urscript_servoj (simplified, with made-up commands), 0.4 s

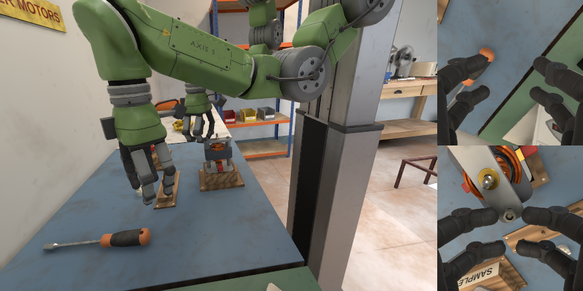R joints -41 -24 42 96 118 150 96, 314 7 961, 0 0 -100, 45 89 0, 19, tips 19 -17 130, 18 18 130, -18 13 130, -18 -13 130. L joints 13 -27 58 81 60 -147 -11, 411 273 981, 0 0 -100, -54 84 0, 45, tips 18 30 146, 18 -31 147, -18 -30 146, -18 30 147. Torso joints 840. Base. Camera 311 593 1174, -8 -93 -37, -99 11 -6
right: servoj([-0.7182, -0.4252, 0.7362, 1.6688, 2.0610, 2.6207, 1.6800])
right: rq_move(216)
right: set_thumb([0.019, -0.017, 0.130])
right: set_index([0.018, 0.018, 0.130])
right: set_middle([-0.018, 0.013, 0.130])
right: set_ring([-0.018, -0.013, 0.130])
left: servoj([0.2278, -0.4629, 1.0065, 1.4155, 1.0389, -2.5631, -0.1887])
left: rq_move(165)
left: set_thumb([0.018, 0.030, 0.146])
left: set_index([0.018, -0.031, 0.147])
left: set_middle([-0.018, -0.030, 0.146])
left: set_ring([-0.018, 0.030, 0.147])
set_torso([0.840])
set_base([0.000, 0.000, 0.0000])

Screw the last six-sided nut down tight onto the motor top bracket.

right: servoj([-0.7569, -0.4758, 0.8843, 1.5300, 2.1477, 2.5136, 0.8475])
right: rq_move(219)
right: set_thumb([0.019, -0.016, 0.130])
right: set_index([0.018, 0.017, 0.130])
right: set_middle([-0.018, 0.012, 0.130])
right: set_ring([-0.018, -0.012, 0.130])
left: servoj([0.2278, -0.4642, 1.0086, 1.4147, 1.0402, -2.5644, -0.1878])
left: set_thumb([0.018, 0.029, 0.147])
left: set_index([0.018, -0.030, 0.147])
left: set_middle([-0.018, -0.029, 0.147])
left: set_ring([-0.018, 0.030, 0.146])
set_base([0.000, 0.000, 0.0001])
